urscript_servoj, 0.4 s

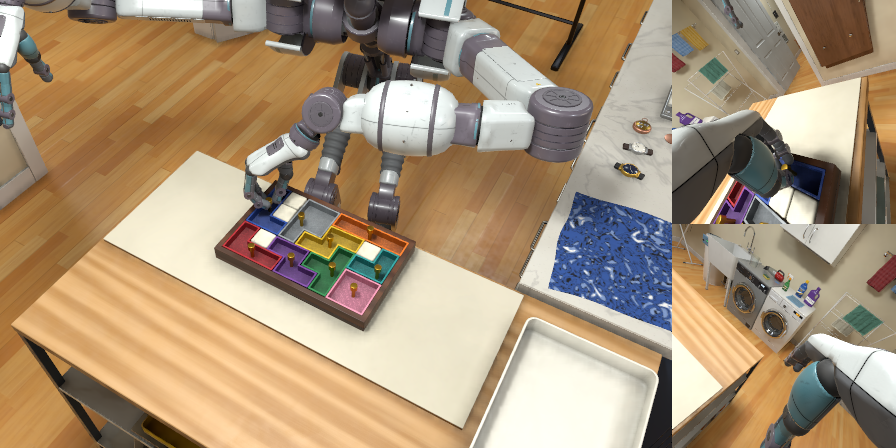R joints 134 72 -58 93 -99 94 -161, 714 -529 316, 0 0 -100, 100 0 0, 119, tips 21 -14 152, 30 130 154, 6 130 155. L joints 140 36 -95 124 -106 55 -144, 621 -79 71, 11 1 -99, -52 85 -5, 7, tips 22 -45 153, 34 -73 154, 9 -70 154. Torso joints 289. Base. Camera 1501 301 1092, -63 -16 -76, -27 96 2
servoj([2.3333, 1.2527, -1.0197, 1.6237, -1.7212, 1.6433, -2.8186]) # right
rq_move(0) # right
set_thumb([0.021, -0.014, 0.152]) # right
set_index([0.030, 0.130, 0.154]) # right
set_middle([0.006, 0.130, 0.155]) # right
servoj([2.4366, 0.6333, -1.6613, 2.1618, -1.8515, 0.9649, -2.5147]) # left
rq_move(241) # left
set_thumb([0.022, -0.045, 0.153]) # left
set_index([0.034, -0.073, 0.154]) # left
set_middle([0.009, -0.070, 0.154]) # left
set_torso([0.289])
set_base([0.000, 0.000, 0.0000])

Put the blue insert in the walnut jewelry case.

servoj([2.4531, 0.6349, -1.6386, 2.1477, -1.7916, 0.9761, -2.5388]) # left
rq_move(217) # left
set_thumb([0.022, -0.038, 0.153]) # left
set_index([0.034, -0.080, 0.154]) # left
set_middle([0.009, -0.078, 0.154]) # left
